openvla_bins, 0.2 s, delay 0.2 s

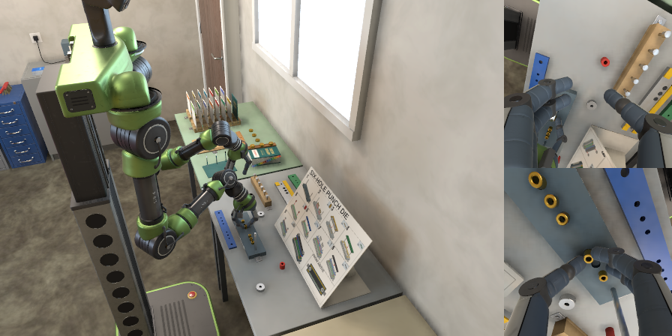R -23 227 1554, 4 81 59, -99 -5 13, 14, tips 0 -11 146, 12 12 145, -12 29 147. L -55 25 1629, 2 82 57, 81 -35 47, 38, tips 0 28 146, 12 -27 147, -12 -28 147. Base. Camera 1935, -2 -82 -57

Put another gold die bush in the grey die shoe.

128 129 128 128 128 128 21 128 127 128 128 128 128 128 129 128 128 128 128 128 128 128 77 128 128 128 128 128 128 128 128 128 128 128 128
